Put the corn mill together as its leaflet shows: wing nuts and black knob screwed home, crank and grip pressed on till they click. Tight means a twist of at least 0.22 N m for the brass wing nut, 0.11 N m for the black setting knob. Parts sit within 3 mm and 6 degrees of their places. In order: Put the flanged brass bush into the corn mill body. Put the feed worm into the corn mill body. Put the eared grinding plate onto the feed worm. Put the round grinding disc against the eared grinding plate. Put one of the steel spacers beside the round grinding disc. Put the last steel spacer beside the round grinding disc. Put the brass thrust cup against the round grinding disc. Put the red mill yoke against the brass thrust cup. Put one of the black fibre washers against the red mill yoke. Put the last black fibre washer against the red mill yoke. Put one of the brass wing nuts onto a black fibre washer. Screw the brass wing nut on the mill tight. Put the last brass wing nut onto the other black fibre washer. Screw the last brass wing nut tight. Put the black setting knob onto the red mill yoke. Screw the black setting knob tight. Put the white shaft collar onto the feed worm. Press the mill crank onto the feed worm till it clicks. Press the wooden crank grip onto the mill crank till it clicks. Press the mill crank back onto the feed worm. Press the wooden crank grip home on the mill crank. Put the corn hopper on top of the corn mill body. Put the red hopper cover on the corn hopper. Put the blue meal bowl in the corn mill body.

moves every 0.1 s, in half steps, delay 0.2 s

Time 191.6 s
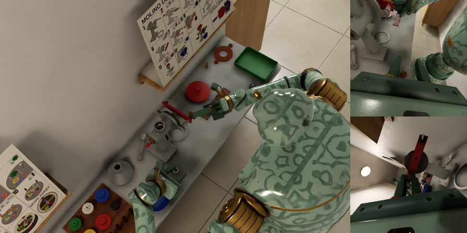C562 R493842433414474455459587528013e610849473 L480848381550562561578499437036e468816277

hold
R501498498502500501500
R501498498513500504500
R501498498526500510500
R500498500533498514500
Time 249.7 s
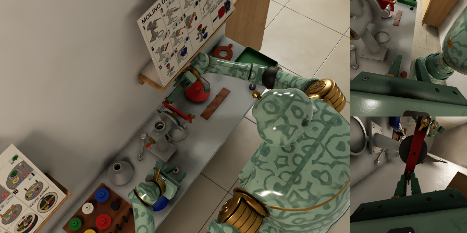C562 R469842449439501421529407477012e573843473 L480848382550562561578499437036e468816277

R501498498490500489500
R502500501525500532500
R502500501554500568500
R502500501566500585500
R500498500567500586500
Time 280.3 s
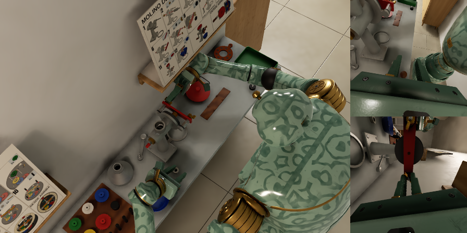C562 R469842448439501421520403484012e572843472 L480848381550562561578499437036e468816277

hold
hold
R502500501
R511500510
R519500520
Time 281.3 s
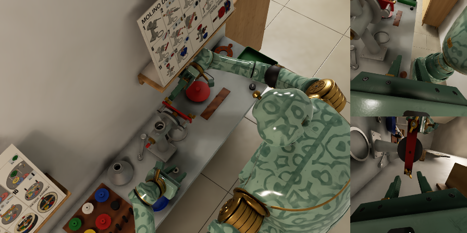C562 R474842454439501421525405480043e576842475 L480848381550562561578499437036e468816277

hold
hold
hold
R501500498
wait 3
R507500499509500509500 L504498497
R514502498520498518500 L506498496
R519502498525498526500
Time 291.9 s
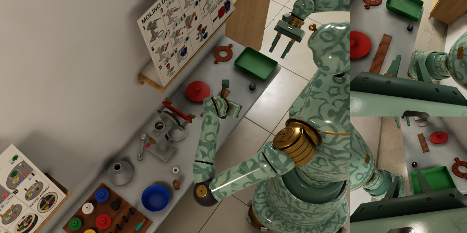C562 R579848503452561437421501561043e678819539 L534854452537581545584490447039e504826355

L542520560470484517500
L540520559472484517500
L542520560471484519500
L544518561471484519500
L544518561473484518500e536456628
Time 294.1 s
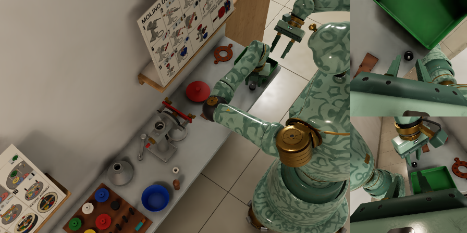C562 R579848503452561437421501561043e678819539 L556873486501600499598499481039e514817427

L500512500
L500506500
hold
hold
L501498498500500500460
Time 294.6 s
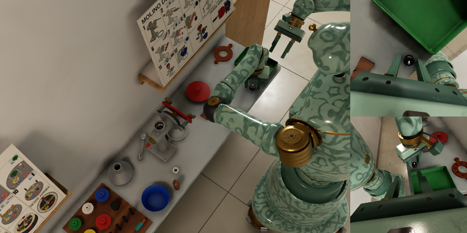C562 R579848503452561437421501561043e678819539 L556878486501600499598499482039e515819427

hold
hold
hold
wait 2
L500486500
L500472500
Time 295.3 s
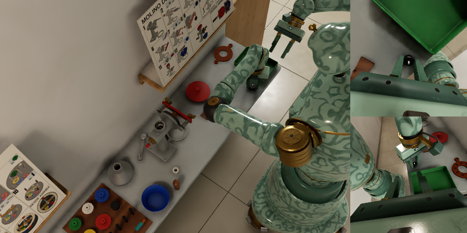C562 R579848503452561437421501561043e678819539 L556878486501600499598499482026e515819427

L501456498504500497500
R499498497501500503500 L501448498505502494500
R494498495501496512500 L503456499513506486500
R489498490502492523500 L504470502518510480500
R486498487503492530500 L502478501523512476500
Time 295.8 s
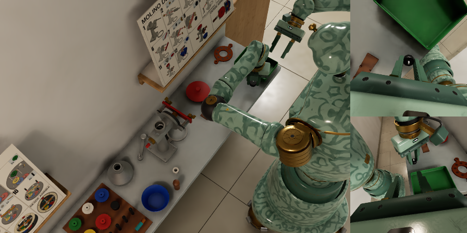C562 R579848503451560437421499561043e678820539 L556868486504600503598496480026e511815424

R485496486501492534500 L503480499526512475500
R485496486502490537500 L503482499526510473500
R485494486502490537500 L503482499526510475500
R485494486503492535500 L503480499526510475500
R485496486503494535497 L504478500526510475500
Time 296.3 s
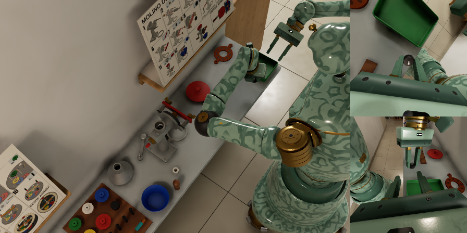C562 R575847500441545433420474554043e680826535 L557863486527593523593481468026e506823410

R487496485505494536500 L503478499527510475500e505544449
R486496487507496537500 L503480499529510476500
R485496486507500537500 L500480500529508476500
R484494488507502537500 L500478500529508476500
R486494487508502535500 L501476498530506479500
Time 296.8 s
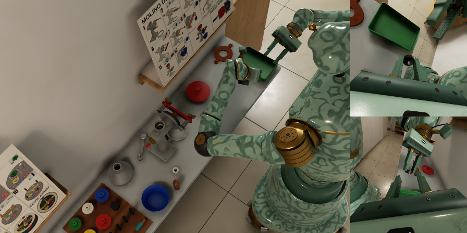C562 R572846497433528431429449548040e681834530 L557858486547579540585472455026e506832399

R486494487508502535500 L501476498532504480500
R486496487507502537500 L501476498532506480500
R486496487507502537500 L500476500533506478500
R486494487507502537500 L498476499531504477500
R486494487506500534500 L497476496530504479500
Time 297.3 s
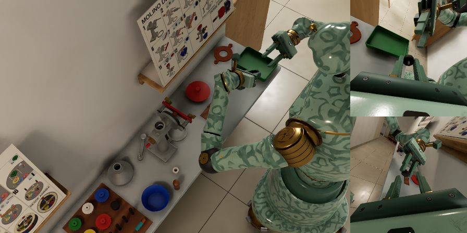C562 R567845493425506434454423545040e680848517 L557851486565551556575472440026e511843385

R484496483505500522500 L500476496532506480500
R481496480503500512500 L499476497532506480500
R485496486 L499478497527504482500
R492498494 L499482497521502484500
L499488497514502489500
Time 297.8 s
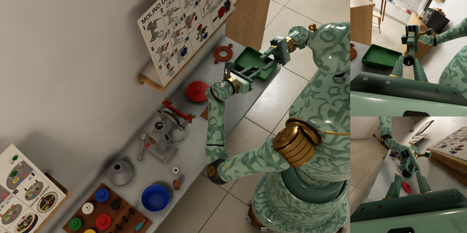C562 R562843488425492434473413542040e674855511 L557845485574520564567478429026e519851380

R501500498 L501492498507502495500
hold
hold
R500500500
hold
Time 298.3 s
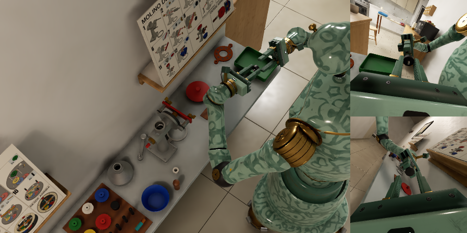C562 R562843488425492434473414542040e674855511 L557843485576510564564480426026e521853379

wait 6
R495496496499500502500
R489492490
R481492484499502502500
R478492481
R482494482
R488498488
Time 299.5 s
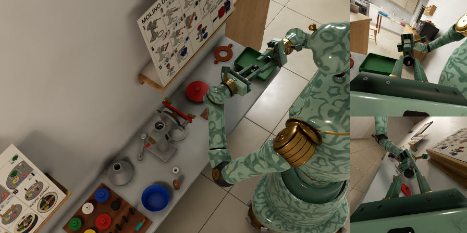C562 R559842486425491435474413543040e672856511 L557843485576510564564480426026e521853379

hold
hold
hold
R500498500500500500460
hold
hold
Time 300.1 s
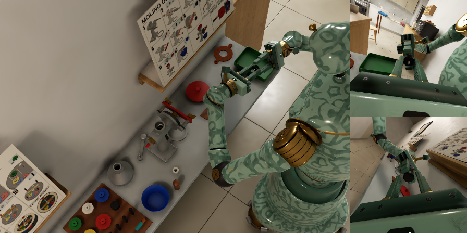C562 R557842483425490435474413543040e669857510 L557843485576510564564480426026e521853379

L501500498502500501500
hold
hold
L500498500502500501516
hold
hold
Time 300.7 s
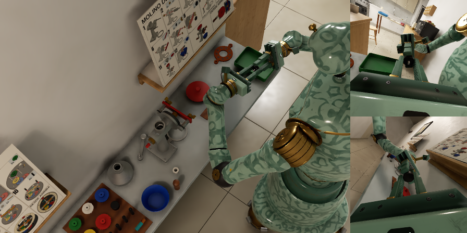C562 R556842483425491435474413542026e669857510 L557843484576510564564480426026e521853379

hold
L501500498
L493498492
R502500501 L484496483
R510500507 L467494471
R516500512 L454492458498500504500
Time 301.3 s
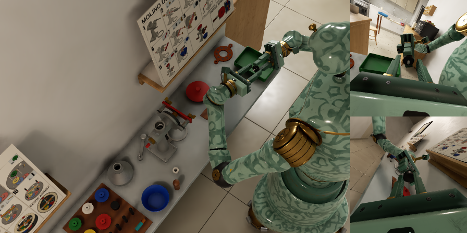C562 R557842484425490435474413543026e669857510 L555842483576510564565480426042e520853378

R512500508 L451482441494498513500
L450472429490494520500
L451466421488494525500e465444425
L450468418486494529500e468436423
L451488417483494530500e478434421
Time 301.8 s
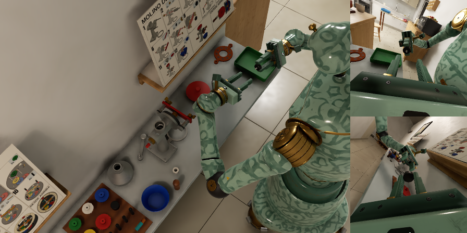C562 R559842486425490435474413543026e671856510 L544839471573519565568483429042e515846365

L452512419483494530500e491436418
L452536419484494528500
L455550423484494528500
L461550434486496524500
L466542446488496521500
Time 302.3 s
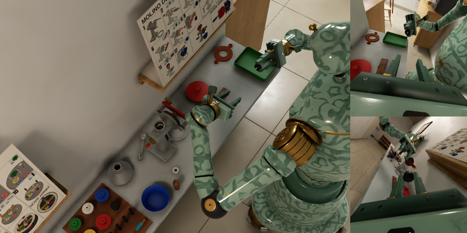C562 R559842485425490435474413543026e671856510 L531838449560546565576492435042e511828343

L476528462493498514500
L487516476496500509500
L494508488
hold
L500500500
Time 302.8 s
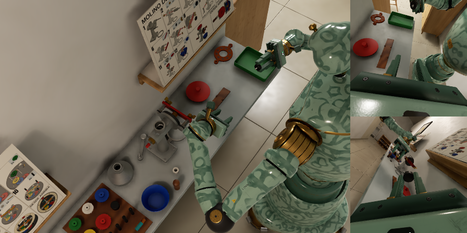C562 R559842485425490435474413543026e671856510 L523848435549561562578500438042e513817331

hold
hold
B500504500
B500513500
B500523500
R498498495 B501532501
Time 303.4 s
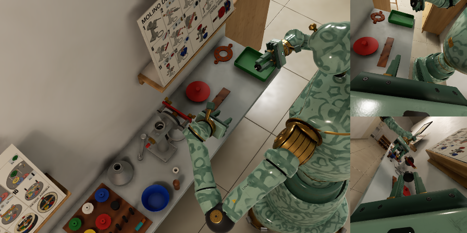C562 R558842485425490435474414543026e670856508 L523848435549561562578499438042e512817329

B501539501
B501546500
B501551500
B501555501
B501557501
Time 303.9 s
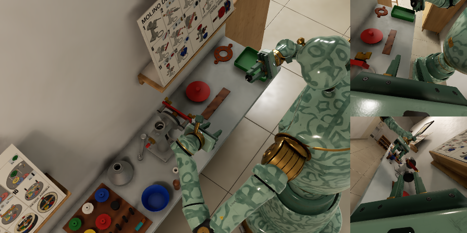C562 R547842471425490435474414543026e660856496 L512848421549561562578499438042e502817316

B501557501
B501555501
B501553501
B500547501
B500541501
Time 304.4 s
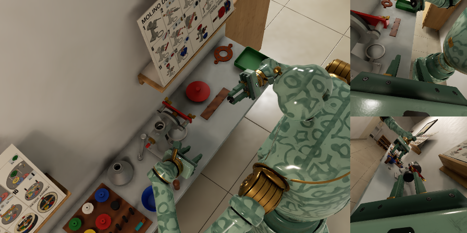C562 R528842447425490435474414543026e640856473 L492848397549561562579500438042e483817293

B501534500
B501525500
B500515500
B500506500
hold
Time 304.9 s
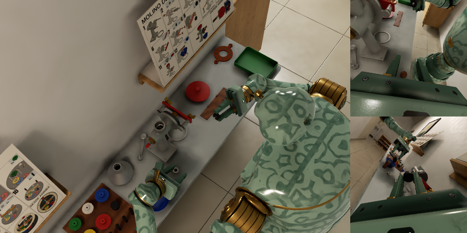C562 R514842430425491435474414543026e627856456 L479848380549561562579499438042e470817276

hold
hold
hold
hold
hold
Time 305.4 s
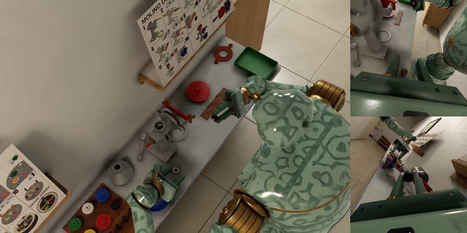C562 R514842430425490435474414543026e627856456 L479848380549561562579499438042e470817275

R495500506497498496500
R487500514495496493500
R473500525489492486500
R464498534485490480500
R454498540484488477500
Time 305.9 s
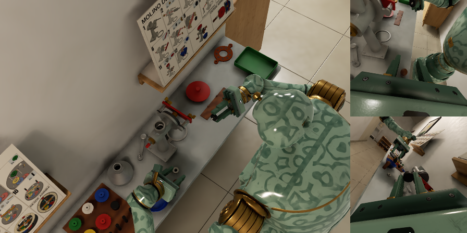C562 R513842431426491434471415544026e625856457 L479848380549561562579500438042e470817276

R451500543484488474500
R447500541484490473500
R445498540486490473500
R445498540485490475500
R445498536485490475500
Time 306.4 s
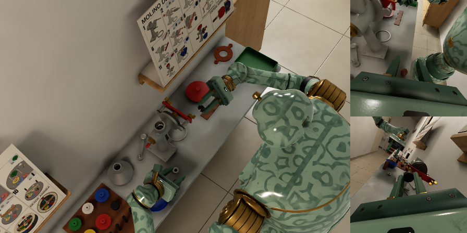C562 R499842443433498426446433551026e604851470 L479848380549561562579500438042e470817276

R451500514489492481500
R458500491494496488500
R471500482
R484498483
R492498489
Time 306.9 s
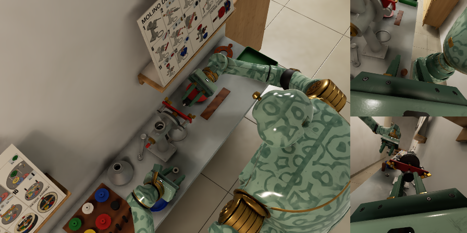C562 R486842447439501421432448552026e590848473 L479848380549561562579499438042e470817276

R496500494
R499500497
hold
hold
R498498495
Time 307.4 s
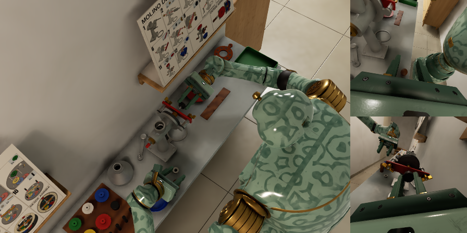C562 R483842444439501421432448552026e588848472 L479848380549561562579499438042e470817276

R494498488
R492498485
R491500487
R494500490
R495500493
hold
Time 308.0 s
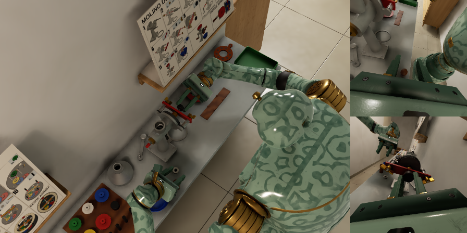C562 R481842441439501421432448552026e586849471 L479848380549561562579499438042e470817276

hold
hold
R499498497
R496498494
R496500494
hold
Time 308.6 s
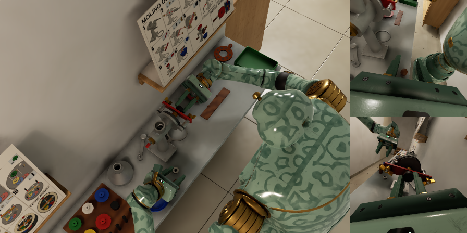C562 R481842440439501421432448552026e586849471 L479848380549561562579499438042e470817276

hold
R499498497497498501500
R499498497493498497500
R499498497472498466500
R499498497449500435500
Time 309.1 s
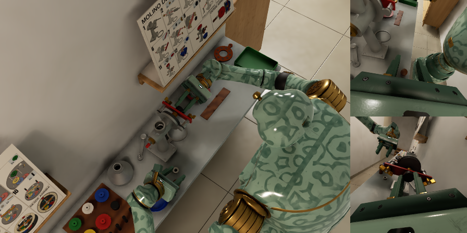C562 R481842440439500421431450553026e585849471 L479848380549561562579499438042e470817276

R499498497436500420500
R499498497433498417500
R499498497433498417500
R499496497435500418500
R499496497435500418500
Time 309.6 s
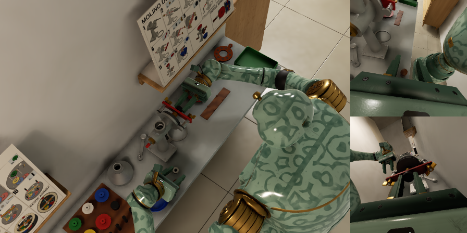C562 R481842440440500420425536556026e586847473 L479848380549561562579500438042e470817276

R498496499435498418500
R498496499435498418500
R498496499433500417500e500494504
R498496499433500417500
R498496499434500420500
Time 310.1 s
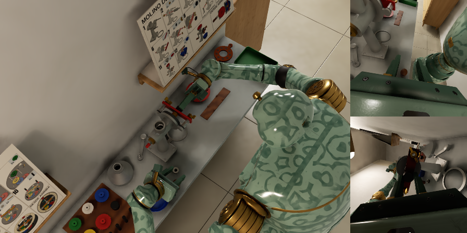C562 R481842440440500420474595519026e586844476 L479848380549561562579500438042e470817276

R498496499436500420500
R498496499435500418500
R498496499433500417500
R498496499434500420500
R496496498435500418500
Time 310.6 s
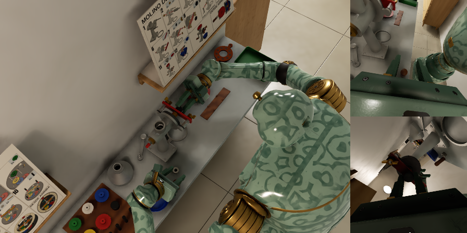C562 R481842440440499420554573458026e587841479 L479848380549561562579499438042e470817276

R496496498435498418500
R496496498434498420500
R499496497434500420500
R499496497435500418500
R497496496435498418500
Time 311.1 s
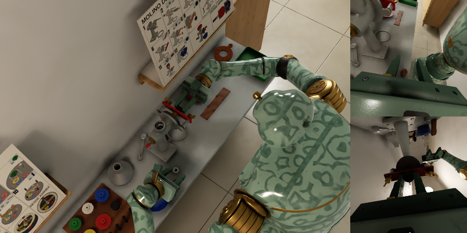C562 R481842440439499421578483440026e587836482 L479848380549561562579500438042e470817276

R497496496434498420500
R497496496433498419500
R497496496433498417500
R497494496434498420500
R497494496434498420500
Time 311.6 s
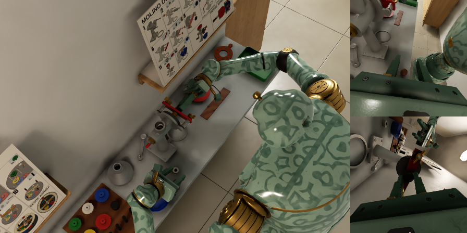C562 R481843440439500421532409475026e586830486 L479848380549561562579500438042e470817276

R497494496439498424500
R497494496461500452500
hold
hold
R497494496499500502500
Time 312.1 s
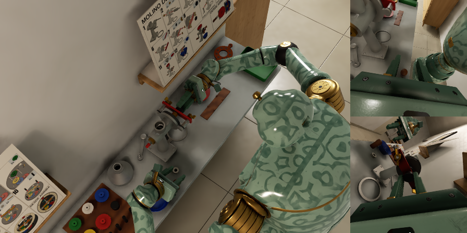C562 R481843440439500421480403515026e585825488 L479848380549561562579499438042e470817276

hold
R497494496499500502515
R496494494
R496496494504500506500
R499500497526500535500e501504498
R500500500552502567500
R501498498565502582500
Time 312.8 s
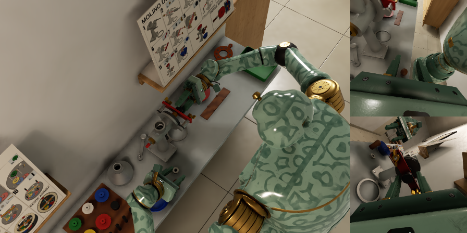C562 R480842439439500420482403514041e584825488 L479848379549561562579500438042e470817275

R503498499567502583500
R502500501566500585500
R500500500566500585500
R501500498567502583500
R503500499568502584500
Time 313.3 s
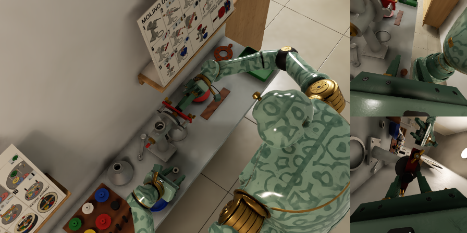C562 R480842440440499420556428459041e585832485 L479848380549561562579499438042e470817276

R503498499567502586500
R500498500566500585500
R500500500567500583500
R500500500567502586500
R501500498566502585500
